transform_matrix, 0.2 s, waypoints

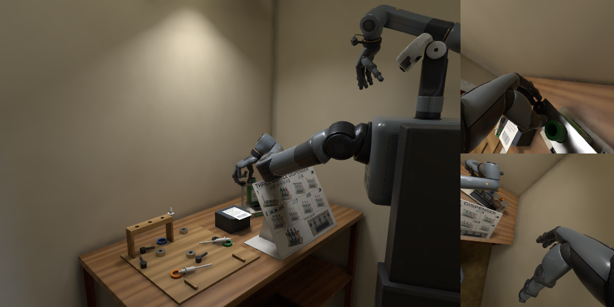R 388 116 640, -7 -39 -92, 89 39 -23, 96, tips 17 -13 122, 29 106 123, 6 107 125, -18 107 121. L 487 647 167, -1 1 -100, 40 -92 -1, 32, tips 17 -22 124, 26 -71 125, 6 -71 124, -13 -40 66. Base. Camera -967 267 653, 93 29 -23, 29 -96 -1
right matrix: -0.449 0.891 -0.067 0.388 0.833 0.390 -0.393 0.116 -0.324 -0.232 -0.917 0.640; gripper: 0.096; thumb: 0.017 -0.013 0.122; index: 0.029 0.106 0.123; middle: 0.006 0.107 0.125; ring: -0.018 0.107 0.121
left matrix: 0.918 0.396 -0.014 0.487 0.396 -0.918 0.008 0.647 -0.009 -0.013 -1.000 0.167; gripper: 0.032; thumb: 0.017 -0.022 0.124; index: 0.026 -0.071 0.125; middle: 0.006 -0.071 0.124; ring: -0.013 -0.040 0.066
base: 0.000 0.000 0.000

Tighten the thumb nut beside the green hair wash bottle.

right matrix: -0.449 0.891 -0.066 0.387 0.833 0.390 -0.393 0.117 -0.324 -0.231 -0.917 0.641; index: 0.029 0.106 0.124
left matrix: 0.918 0.396 -0.013 0.485 0.397 -0.918 0.008 0.648 -0.009 -0.012 -1.000 0.168; thumb: 0.017 -0.023 0.124; index: 0.025 -0.070 0.124; middle: 0.006 -0.070 0.124; ring: -0.013 -0.041 0.066
